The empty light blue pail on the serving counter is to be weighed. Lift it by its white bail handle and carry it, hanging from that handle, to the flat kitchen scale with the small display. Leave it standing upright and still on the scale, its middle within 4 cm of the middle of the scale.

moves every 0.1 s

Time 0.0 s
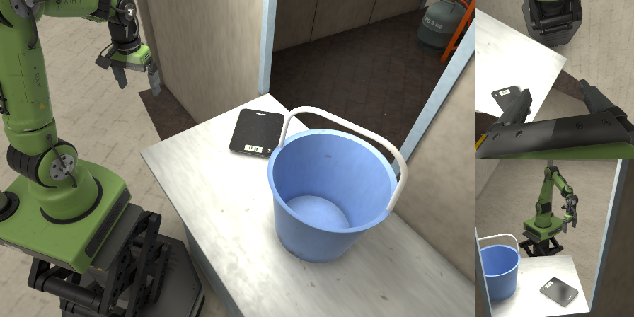C551 R433652434500600500405500530094e409562382

R500499499
R506497495500499499500
R515494489499497497500
R528490481498494494500
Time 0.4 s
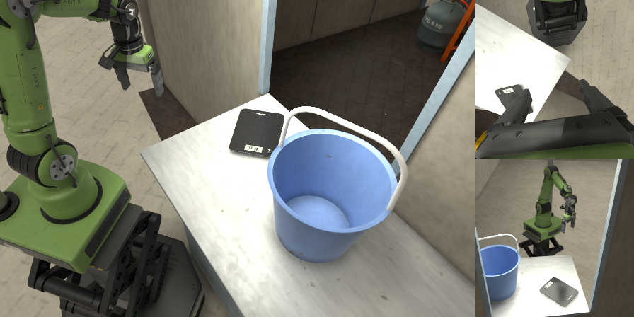C551 R437650431503600499404503527094e409561381

R539486474497491491500
R544484471497490489500
R546483470497490489500
R546484470497490489500
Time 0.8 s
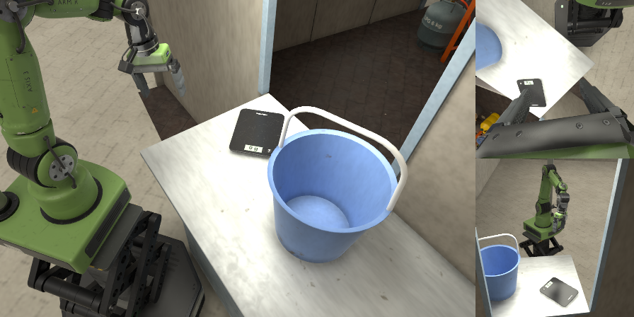C551 R456644419518598497402518512094e408560376

R546484469496490488500
R546483470496490488500
R546483470496490489500
R547483470497490489500
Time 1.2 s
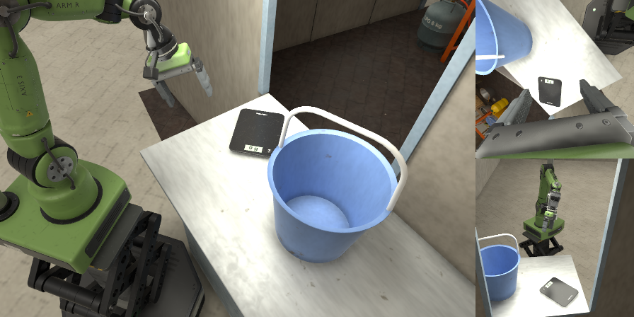C551 R476637407534594496406534496094e408560373

R546483470497490488500
R546483471497490488500
R545482471497490489500
R546482471497490489500
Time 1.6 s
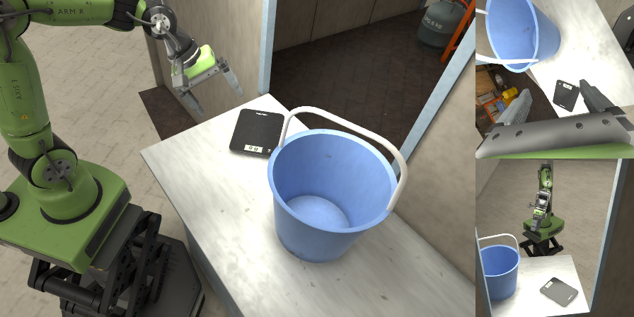C551 R495630395549587498414548481094e410560370

R546483472497490488500
R545483472497490488500
R545482472497490489500
R545482472497490489500
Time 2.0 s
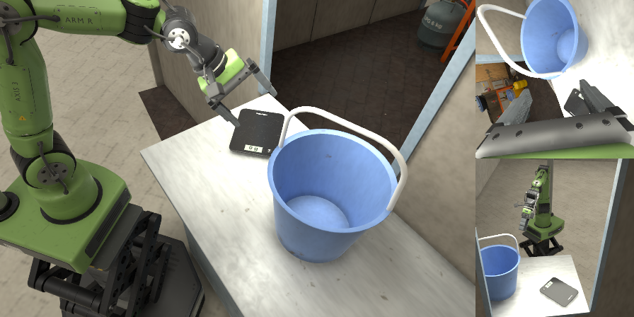C551 R515623383562578502427559467094e416561370

R545483472497490488500
R545482472497490488500
R545481472497489489500
R545482472497489489500
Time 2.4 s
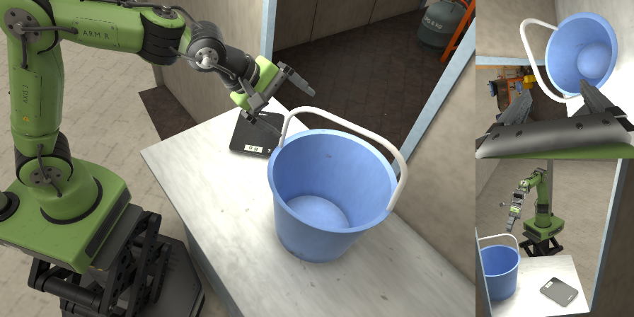C551 R534616371573568509443567453094e426564369

R544483473497490488500
R538485476498491490500
R529487482499493492500
R517491489500495495500
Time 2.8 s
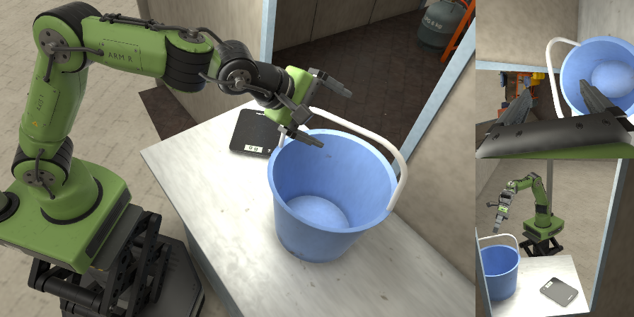C551 R549611362580558515458572445094e439569364

R506496497
R501498500500500499500
R499499501
hold
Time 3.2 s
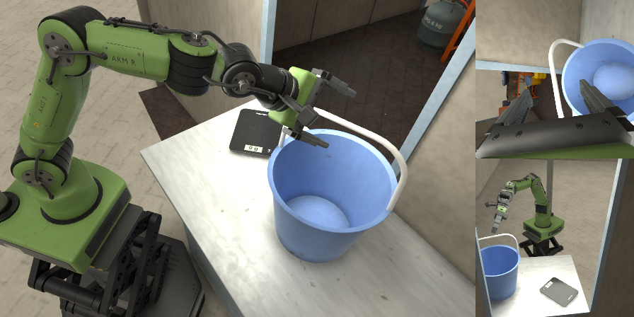C551 R550610362580558516459573445094e441570363

hold
R506503501
R517511503
R526518504
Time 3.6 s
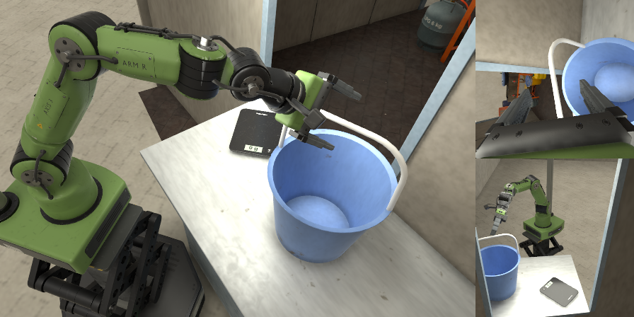C551 R555614363580558516459573445094e445573363

R528519505500500500460
R523516504500500499460
R516511503500500499460
R509506502
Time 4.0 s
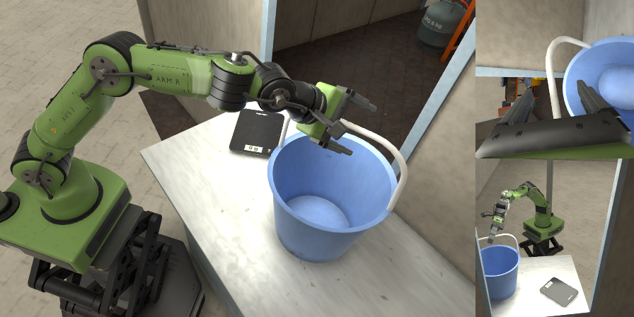C551 R564620365580558516459573445077e454581363

R503501501500500500460
R500499500500500500460
R498498499500500500460
R498498499500500500460
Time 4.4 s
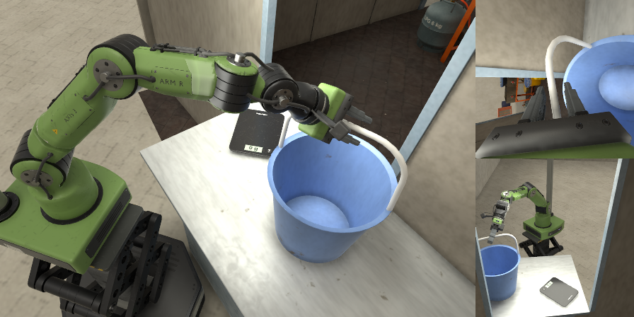C551 R565621365580558516459572445030e455582362

R499498499500500499463
R499498500
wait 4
R498498500
R498497500
hold
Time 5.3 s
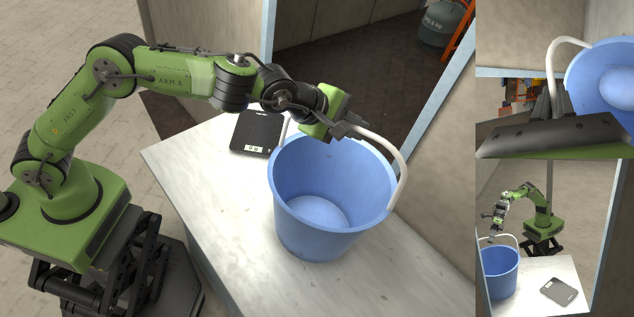C551 R565621365580557516459573445015e455581363

hold
R498490499
R497483501
R495475506500499500500
R492472514500498499500
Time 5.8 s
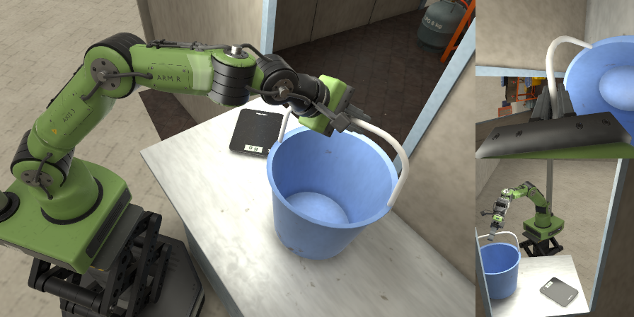C551 R564616366580558517459572444015e454581362

R489472524500496499500
R486474534500495499500
R482479542500494500500
R479485549500493500500
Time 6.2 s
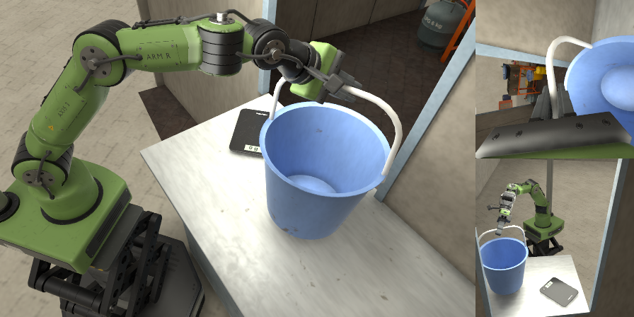C551 R559606380579558522463572441015e449577366

R478491552501492499500
R478495552501492499500
R477497551500492501500
R477498551500492501500
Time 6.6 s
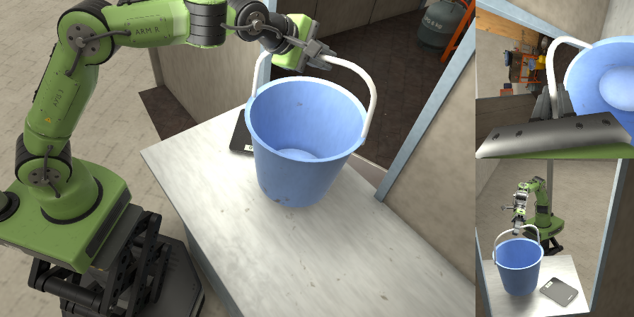C551 R550604402576557531471573438015e442573375

R478498551500493500500
R478498551500492500500
R477497552501492501500
R478497551501492501500
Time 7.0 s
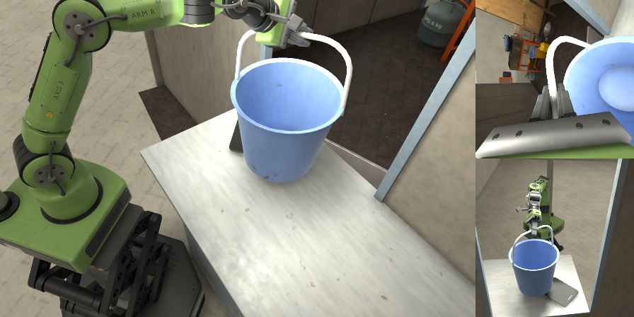C551 R541604425572558539477573435015e438572382

R477499551500492500500
R477502551500492500500
R477505551501492500500
R478507549501493500500
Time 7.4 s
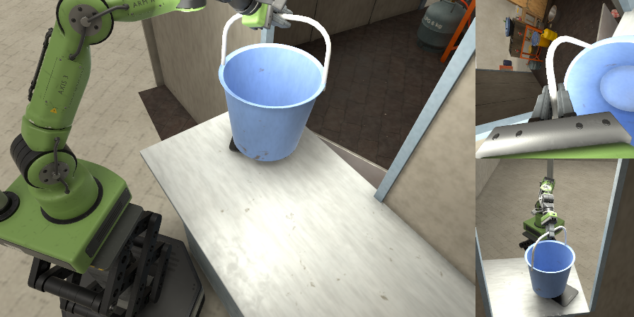C551 R531606447567557547485573433015e435573389

R481508543500494500500
R484508536500494500500
R487507526500495501500
R491503517500497500500
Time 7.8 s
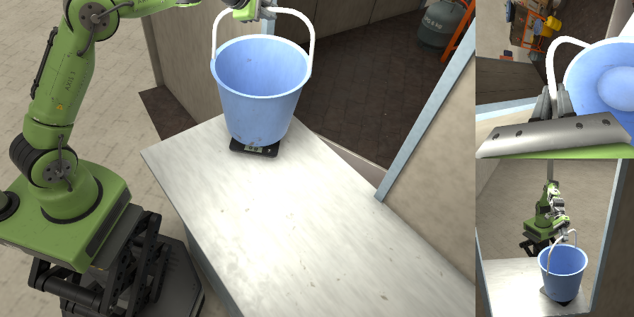C551 R525610464563557553491573432015e434576396

R495500508
hold
hold
hold
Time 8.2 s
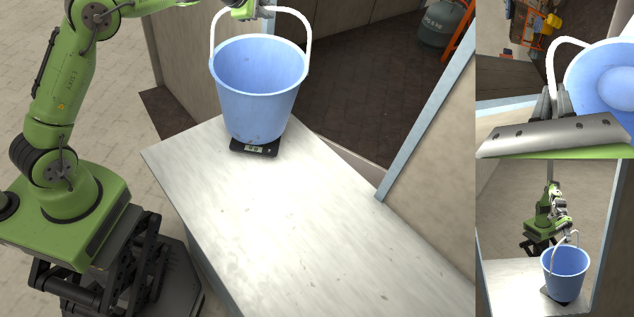C551 R524611466562557553491573432015e434577397

hold
hold
hold
R499497498
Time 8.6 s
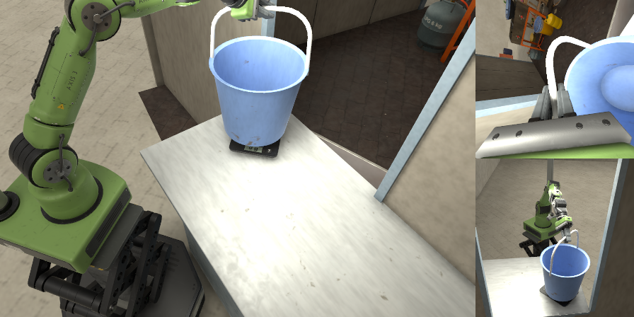C551 R524611466562557553491573432015e434577397

hold
hold
hold
hold
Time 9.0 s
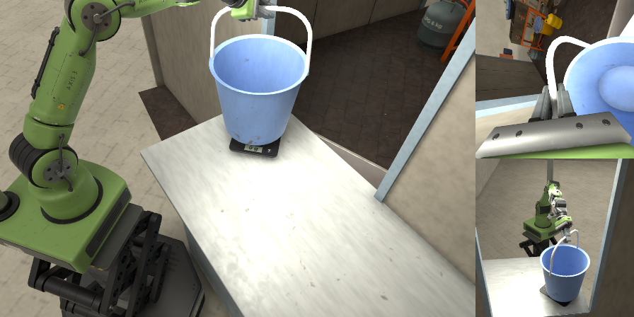C551 R524611466562557553491573432015e434577397

R500503500
R501508501
R501510501
R500508500
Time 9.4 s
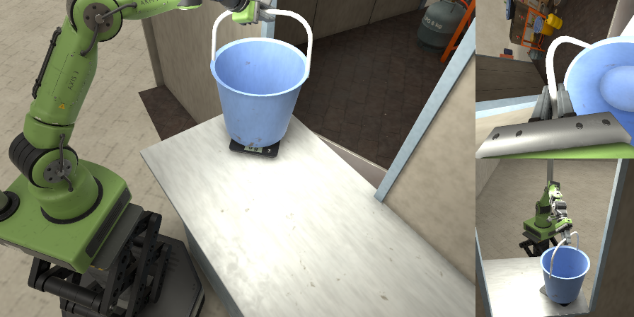C551 R525614467562557553492573432015e435578398

R499506499
R499504499
hold
hold
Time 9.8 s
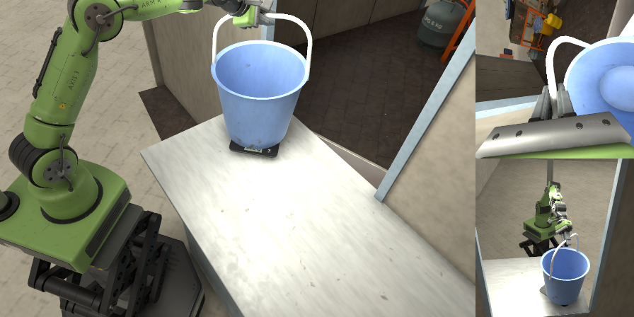C551 R525616467563557553492573432015e435578399

hold
R499500499500500501540
R499500499500500501540
R499500499500500501540
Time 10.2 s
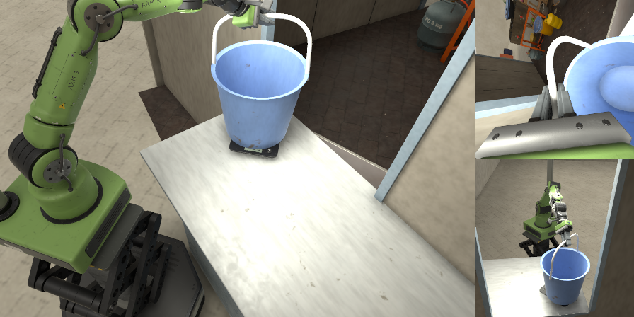C551 R524616467563557553492573432019e435578399

R499500499500500501540
R500499499500500500540
R500499499500500500540
R499499499500500500532
